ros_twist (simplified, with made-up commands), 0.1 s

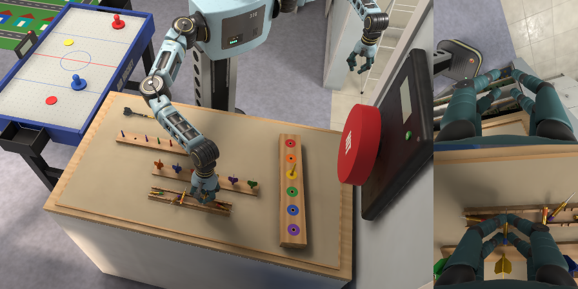R 579 -433 68, 10 -8 -99, -71 -70 -1, 0, tips 19 -4 131, 19 7 131, -19 9 131, -19 -10 131. L 392 420 122, 1 0 -100, 89 45 1, 16, tips 19 16 131, 19 -16 131, -19 -16 131, -19 16 131. Base. Camera 1082 -673 1142, -51 29 -81, 50 87 0

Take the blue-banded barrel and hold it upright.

right_twist: {linear: {x: 0.004, y: -0.016, z: -0.034}, angular: {x: -0.06, y: -0.04, z: 0.11}}
right_gripper: {position: 0.000}
right_thumb: {thumb_x: 0.000, thumb_y: 0.000, thumb_z: 0.000}
right_index: {index_x: 0.000, index_y: 0.000, index_z: 0.000}
right_middle: {middle_x: 0.000, middle_y: 0.000, middle_z: 0.000}
right_ring: {ring_x: 0.000, ring_y: 0.000, ring_z: 0.000}
left_twist: {linear: {x: 0.000, y: 0.000, z: 0.000}, angular: {x: 0.00, y: 0.00, z: 0.00}}
left_gripper: {position: 0.017}
left_thumb: {thumb_x: 0.000, thumb_y: 0.000, thumb_z: 0.000}
left_index: {index_x: 0.000, index_y: 0.000, index_z: 0.000}
left_middle: {middle_x: 0.000, middle_y: 0.000, middle_z: 0.000}
left_ring: {ring_x: 0.000, ring_y: 0.000, ring_z: 0.000}
cmd_vel: {linear: {x: 0.000, y: 0.000}, angular: {z: 0.00}}
